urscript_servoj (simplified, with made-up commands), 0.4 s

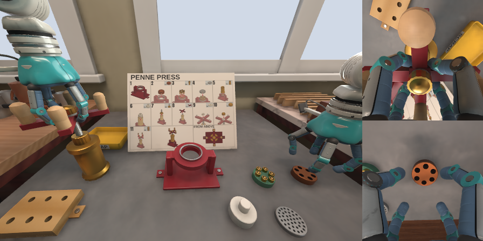R joints 71 75 -93 113 -98 63 10, 395 -342 74, 0 0 -100, -70 -71 1, 68, tips 0 -40 123, 41 0 123, 0 40 123, -40 0 123. L joints 75 66 -73 113 -90 83 140, 423 257 181, 0 -1 -100, 22 97 -1, 29, tips 0 19 122, 23 0 122, 0 -23 122, -19 0 122. Torso joints 446. Base. Head 0 28. Camera 168 0 307, 88 0 -47, 0 -100 0
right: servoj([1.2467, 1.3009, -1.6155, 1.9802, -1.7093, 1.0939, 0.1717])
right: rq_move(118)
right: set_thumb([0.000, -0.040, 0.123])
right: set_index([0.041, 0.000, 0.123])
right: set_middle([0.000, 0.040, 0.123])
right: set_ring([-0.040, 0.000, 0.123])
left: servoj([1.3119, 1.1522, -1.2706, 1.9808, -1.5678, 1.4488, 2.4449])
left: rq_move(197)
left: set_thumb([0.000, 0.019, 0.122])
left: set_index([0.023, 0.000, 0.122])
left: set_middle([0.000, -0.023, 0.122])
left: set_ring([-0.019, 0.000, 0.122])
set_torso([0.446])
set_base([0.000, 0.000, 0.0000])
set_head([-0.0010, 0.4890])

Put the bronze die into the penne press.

right: servoj([1.1995, 1.2571, -1.6414, 1.9233, -1.7542, 1.0434, -0.1399])
right: set_thumb([0.000, -0.040, 0.122])
right: set_middle([0.000, 0.041, 0.123])
right: set_ring([-0.041, 0.000, 0.123])
left: servoj([1.3149, 1.1546, -1.2674, 1.9825, -1.5626, 1.4519, 2.4450])
left: rq_move(227)
left: set_thumb([0.002, -0.008, 0.104])
left: set_index([-0.024, -0.005, 0.072])
left: set_middle([0.005, 0.024, 0.072])
left: set_ring([0.018, -0.008, 0.093])
